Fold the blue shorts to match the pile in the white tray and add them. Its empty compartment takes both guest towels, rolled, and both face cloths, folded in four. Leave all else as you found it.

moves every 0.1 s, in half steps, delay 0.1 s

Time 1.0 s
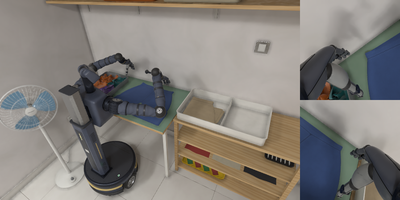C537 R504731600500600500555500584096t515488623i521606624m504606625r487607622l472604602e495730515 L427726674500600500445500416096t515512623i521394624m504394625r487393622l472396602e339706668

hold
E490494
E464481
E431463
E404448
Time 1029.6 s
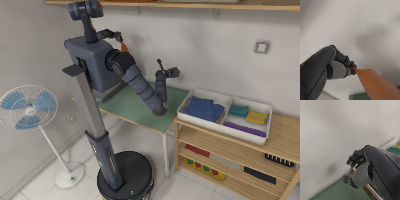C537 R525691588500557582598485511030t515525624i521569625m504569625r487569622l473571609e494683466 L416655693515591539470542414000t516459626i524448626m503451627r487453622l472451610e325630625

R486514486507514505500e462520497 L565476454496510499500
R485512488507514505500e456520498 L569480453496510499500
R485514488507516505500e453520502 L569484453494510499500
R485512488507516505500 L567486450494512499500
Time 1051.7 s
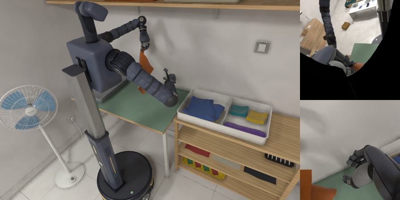C537 R514707597452541578585500552030t515525624i521569625m504569625r487569622l473571609e512669470 L469654630493599507484492598000t516458626i525447627m503452626r487453622l472451610e400625633

hold
hold
hold
hold
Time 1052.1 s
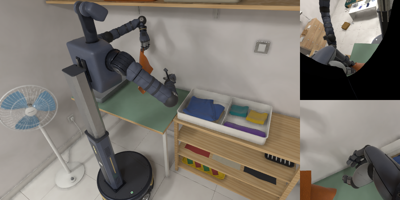C537 R514707597452541578585500552030t515525624i521569625m504569625r487569622l473571609e512669470 L469654630493599507484492598000t516458626i525447627m503452626r487453622l472451610e400625633

hold
hold
hold
hold
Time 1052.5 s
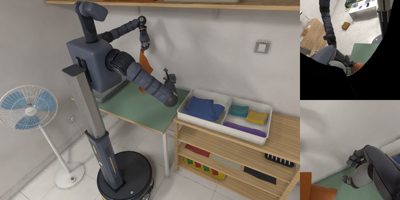C537 R514707597452541578585500552030t515525624i521569625m504569625r487569622l473571609e512669470 L469654630493599507484492598000t516458626i525447627m503452626r487453622l472451610e400625633

hold
hold
hold
hold
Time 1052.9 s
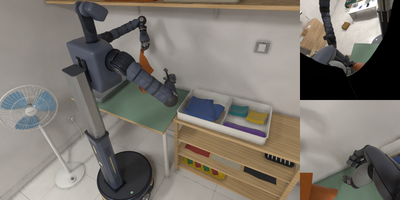C537 R514707597452541578585500552030t515525624i521569625m504569625r487569622l473571609e512669470 L469654630493599507484492598000t516458626i525447627m503452626r487453622l472451610e400625633

hold
hold
hold
hold
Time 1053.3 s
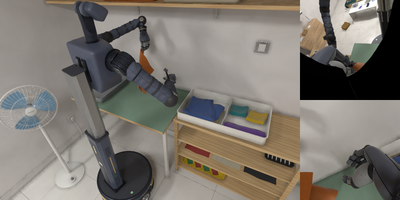C537 R514707597452541578585500552030t515525624i521569625m504569625r487569622l473571609e512669470 L469654630493599507484492598000t516458626i525447627m503452626r487453622l472451610e400625633

hold
hold
hold
hold
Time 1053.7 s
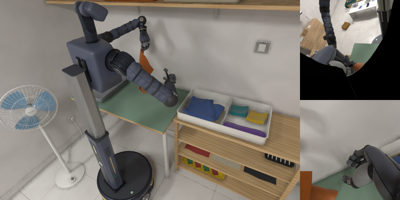C537 R514707597452541578585500552030t515525624i521569625m504569625r487569622l473571609e512669470 L469654630493599507484492598000t516458626i525447627m503452626r487453622l472451610e400625633

hold
hold
hold
hold
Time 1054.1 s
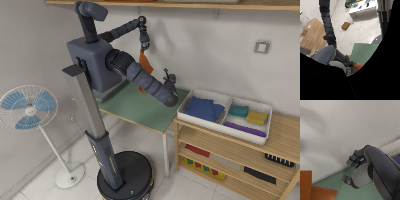C537 R514707597452541578585500552030t515525624i521569625m504569625r487569622l473571609e512669470 L469654630493599507484492598000t516458626i525447627m503452626r487453622l472451610e400625633

hold
hold
hold
hold
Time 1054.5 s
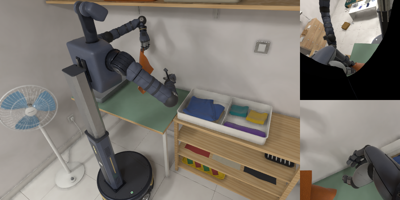C537 R514707597452541578585500552030t515525624i521569625m504569625r487569622l473571609e512669470 L469654630493599507484492598000t516458626i525447627m503452626r487453622l472451610e400625633

hold
hold
hold
hold
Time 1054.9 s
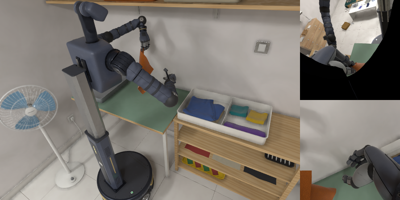C537 R514707597452541578585500552030t515525624i521569625m504569625r487569622l473571609e512669470 L469654630493599507484492598000t516458626i525447627m503452626r487453622l472451610e400625633

hold
R497498500 L499500499501506499500
R493498498 L497500497503514497500e500486503
R489498497500498500500 L497500497503520497500
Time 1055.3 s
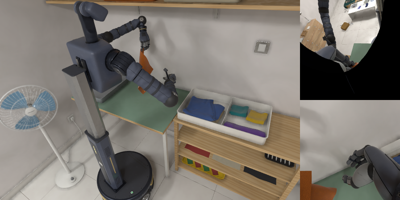C537 R513707597452541578585500552030t515525624i521569625m504569625r487569622l473571609e512670470 L469654630494599508488491599000t516458626i525447627m503452626r487453622l472451610e400624634

R487498495500496500500 L497500497503524497500e504478502
R486496497 L497500494503526497500e499474501
R487496498500498500500 L496500496502526496500e500474503
R487496498500498500500 L496500496502526496500e499476501
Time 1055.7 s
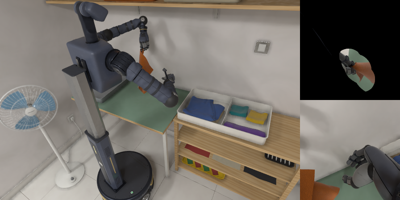C537 R510706597450541577584500554030t515525624i521569625m504569625r487569622l473571609e512669469 L469655629498599511507489599000t516458626i525447627m503452626r487453622l472451610e400619634

R486498497500496500500 L496500498504526496500e501472501
R486498497 L497500497504526496500e503476500
R487498498500498500500 L496500496503526497500
R487496498500498500500 L496500496503526497500e503484500
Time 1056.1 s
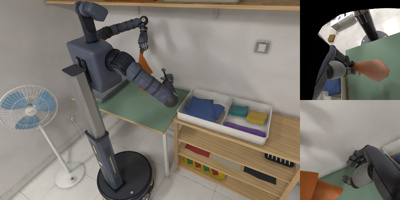C537 R508706596449541576583500556030t515525624i521569625m504569625r487569622l473571609e512669469 L468655629503599513523486596000t516458626i525447627m503452626r487453622l472451610e400615634

R486496497500496500500e500500497 L497500497503526497500e500476500
R486496497e503498497 L496500498503526497500
R486498497500498500500 L496500496502526496500e501480499
R489498497500498500500 L496502496502526496500
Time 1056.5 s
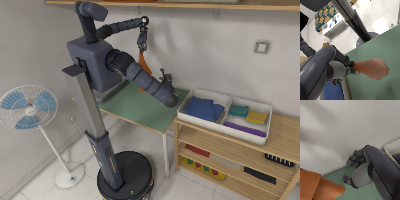C537 R505705596448541575582500557030t515525624i521569625m504569625r487569622l473571609e512669468 L468655628508599514541484589000t516458626i525447627m503452626r487453622l472451610e401612634

R486496497501496501500 L496498498502526496500e497486500
R487496498500496500500 L497498497502526496500e501478499
R486498497 L496502498500524497500e499478499
R486498497500498500500 L494502497500526497500
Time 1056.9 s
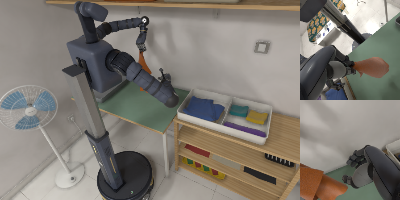C537 R502705595446541574581500559030t515525624i521569625m504569625r487569622l473571609e513669467 L467655628515598513559481578000t516458626i525447627m503452626r487453622l472451610e401607634

R487496498500496500500 L497500497500526494500
R485498498 L496502498499526496500e499484499
R486496497500498500500 L496500498500526497500
R486498497500496500500 L497498497502526496500e499484499
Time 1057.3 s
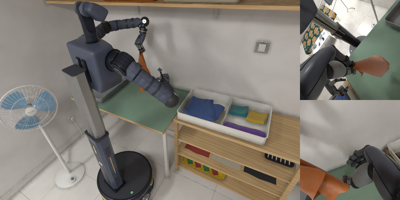C537 R499704594444541572579500561030t515525624i521569625m504569625r487569622l473571609e513669467 L466656627520598509573479565000t517458626i525447627m503452626r487453622l472451610e401604634

R489498497 L497500497502526496500
R487496498500498500500 L496500498500526497500
R486496497500498500500 L496502498499526496500
R489498497500498500500 L497502500500520497500
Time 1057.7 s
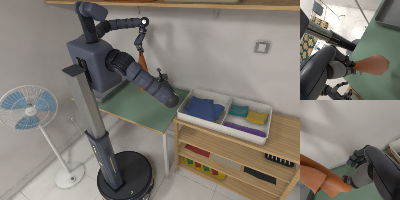C537 R496703594443541571578500563030t515525624i521569625m504569625r487569622l473571609e513668467 L466656627525597505583476550000t517458626i525447627m503452626r487453622l472451610e400603634

R493500498500498500500 L499500499500514497500
hold
L499500499500502500500
hold
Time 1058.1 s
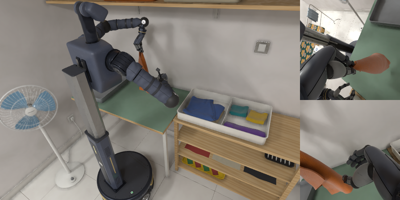C537 R495703594442541571577500563030t515525624i521569625m504569625r487569622l473571609e513668467 L466656626526597503586475544000t517458626i525447627m503452626r487453622l472451610e400604634

hold
hold
hold
hold
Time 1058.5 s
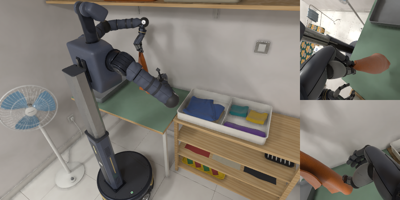C537 R495704594442541571577500563030t515525624i521569625m504569625r487569622l473571609e513668467 L466656626526597503586476544000t517458626i525447627m503452626r487453622l472451610e400604634

hold
hold
hold
hold
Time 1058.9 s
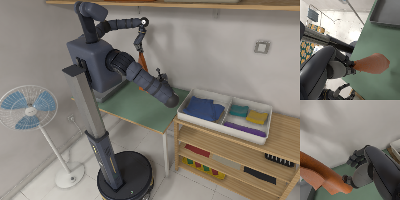C537 R495703594442541571578500563030t515525624i521569625m504569625r487569622l473571609e513668467 L466656626526597503586476544000t517458626i525447627m503452626r487453622l472451610e400604634

hold
hold
hold
hold
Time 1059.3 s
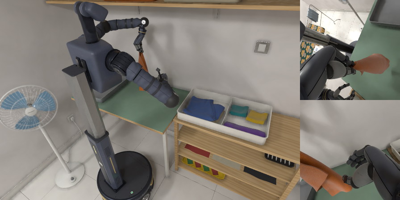C537 R495703594442541571578500563030t515525624i521569625m504569625r487569622l473571609e513668467 L466656626526597503586476544000t517458626i525447627m503452626r487453622l472451610e400604634

hold
hold
hold
hold
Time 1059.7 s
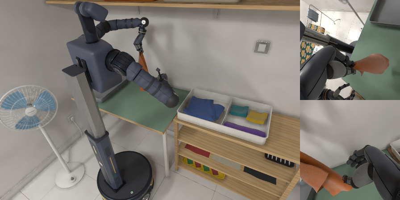C537 R495703594442541571578500563030t515525624i521569625m504569625r487569622l473571609e513668467 L466656626526597503586476544000t517458626i525447627m503452626r487453622l472451610e400604634

hold
hold
hold
hold
hold
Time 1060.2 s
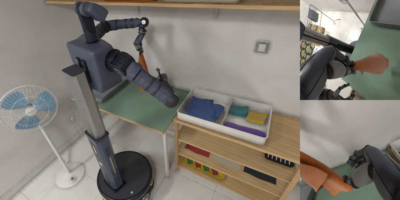C537 R495703594442541571578500563030t515525624i521569625m504569625r487569622l473571609e513668467 L466656626526597503586476544000t517458626i525447627m503452626r487453622l472451610e400604634

hold
hold
hold
hold
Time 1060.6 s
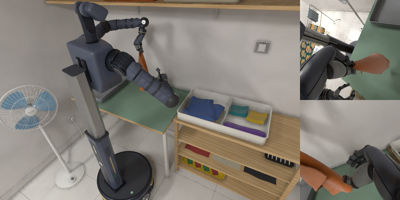C537 R495703594442541571578500563030t515525624i521569625m504569625r487569622l473571609e513668467 L466656626526597503586476544000t517458626i525447627m503452626r487453622l472451610e400604634

hold
hold
hold
hold
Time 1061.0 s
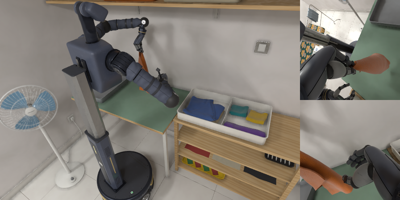C537 R495703594442541571578500563030t515525624i521569625m504569625r487569622l473571609e513668467 L466656626526597503586476544000t517458626i525447627m503452626r487453622l472451610e400604634

hold
hold
hold
hold
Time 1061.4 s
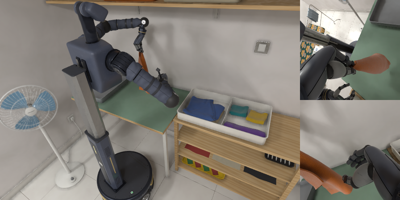C537 R495703594442541571578500563030t515525624i521569625m504569625r487569622l473571609e513668467 L466656626526597503586476544000t517458626i525447627m503452626r487453622l472451610e400604634

hold
hold
hold
hold
hold
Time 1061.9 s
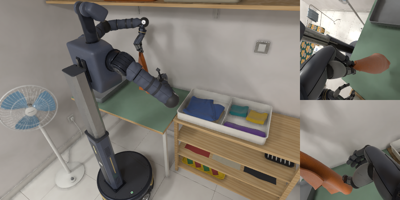C537 R495703594442541571578500563030t515525624i521569625m504569625r487569622l473571609e513668467 L466656626526597503586476544000t517458626i525447627m503452626r487453622l472451610e400604634

hold
hold
hold
hold
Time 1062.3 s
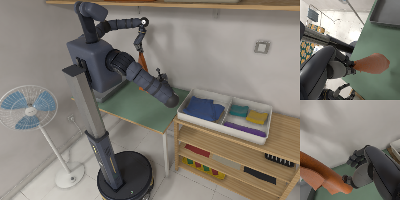C537 R495703594442541571578500563030t515525624i521569625m504569625r487569622l473571609e513668467 L466656626526597503586476544000t517458626i525447627m503452626r487453622l472451610e400604634

hold
hold
hold
hold
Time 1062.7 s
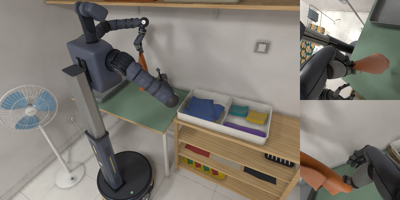C537 R495703594442541571578500563030t515525624i521569625m504569625r487569622l473571609e513668467 L466656626526597503586476544000t517458626i525447627m503452626r487453622l472451610e400604634

hold
hold
hold
hold
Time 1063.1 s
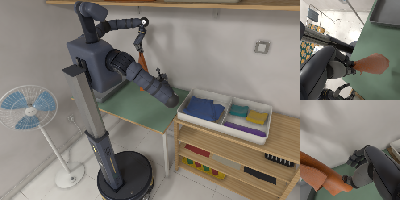C537 R495703594442541571578500563030t515525624i521569625m504569625r487569622l473571609e513668467 L466656626526597503586476544000t517458626i525447627m503452626r487453622l472451610e400604634

hold
hold
hold
hold
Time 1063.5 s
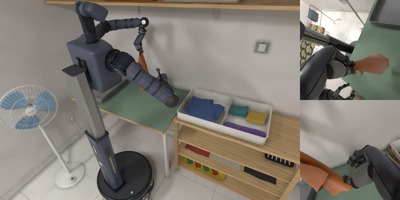C537 R495703594442541571578500563030t515525624i521569625m504569625r487569622l473571609e513668467 L466656626526597503586476544000t517458626i525447627m503452626r487453622l472451610e400604634

hold
hold
R493500507500496500500t500501500i500499500m500499500r500499500l500499500
R488498514499494499500
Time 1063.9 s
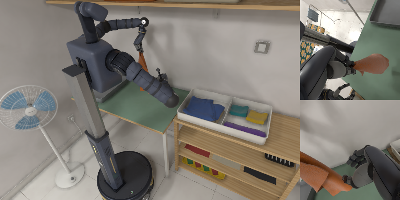C537 R495704594442541571577500563030t515525624i521569625m504569625r487569622l473571609e513668467 L466656626526597503586476544000t517458626i525447627m503452626r487453622l472451610e400604634

R483496523497492497500
R478498526497490497500
R475498529497488497500
R476500527496488496500
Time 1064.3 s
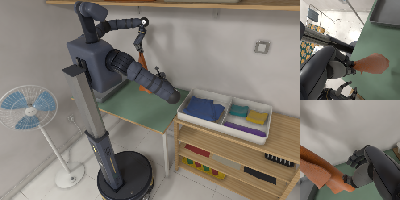C537 R491703598438543566573500569028t515525624i521568625m504568625r487568621l473570609e516666472 L466656626526597503586476544000t517458626i525447627m503452626r487453622l472451610e400604634

R476500527497490497500
R475500526497492497500
R475502526497492497500
R473504524499492499500
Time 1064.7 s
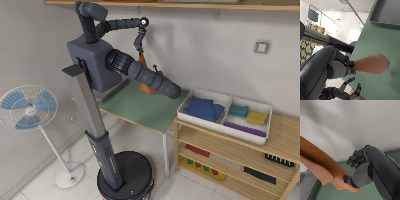C537 R485704604434546560568500574028t515525624i521568625m504568625r487568621l473570609e518664481 L466656626526597503586476544000t517458626i525447627m503452626r487453622l472451610e400604634

R479506519
R487504512499498499500
R491502505499498499500
hold
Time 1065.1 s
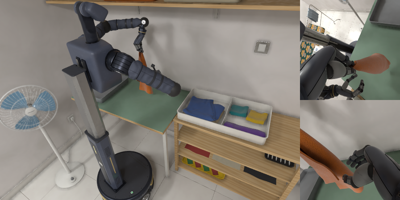C537 R481705608433547558565500576028t515525624i521568625m504568625r487568621l473570609e518663487 L466656626526597503586476544000t517458626i525447627m503452626r487453622l472451610e400604634

hold
hold
hold
hold
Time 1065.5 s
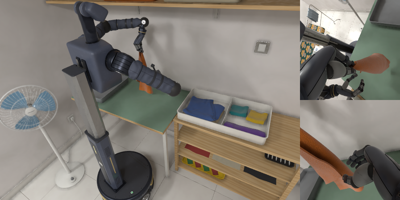C537 R481705608433547557565500576028t515525624i521568625m504568625r487568621l473570609e518663487 L466656626526597503586476544000t517458626i525447627m503452626r487453622l472451610e400604634

hold
hold
hold
hold
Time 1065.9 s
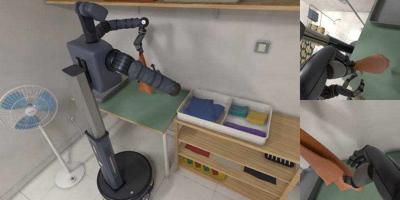C537 R481705608433547557565500576028t515525624i521568625m504568625r487568621l473570609e518663487 L466656626526597503586476544000t517458626i525447627m503452626r487453622l472451610e400604634

hold
hold
hold
hold
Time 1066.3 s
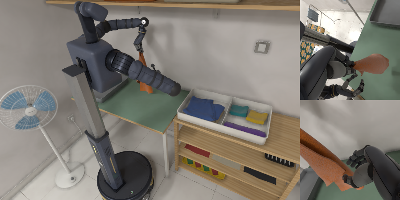C537 R481705608433547557565500576028t515525624i521568625m504568625r487568621l473570609e518663487 L466656626526597503586476544000t517458626i525447627m503452626r487453622l472451610e400604634

R497500503t500501500r500498500l500498500
R493500507t500506499i500498500m500499500
R487502512t500502500m500498500
R484502515t500505499i500498500
R482500513t500499500
